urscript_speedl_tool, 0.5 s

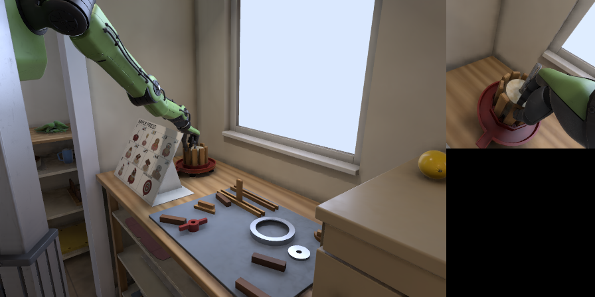R -168 396 1344, -13 98 13, 60 -3 80, 2, tips 15 35 124, 16 58 125, 7 45 63, -10 43 56. Camera 529, 0 28 96, 100 0 0

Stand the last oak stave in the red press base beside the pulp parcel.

speedl(in_tool([0.000, 0.000, 0.000, 0.00, 0.00, 0.00]), a=5)
rq_move(234)
set_thumb([0.000, -0.007, 0.000])
set_index([-0.001, 0.010, 0.000])
set_middle([-0.002, -0.003, 0.016])
set_ring([0.000, -0.001, 0.012])
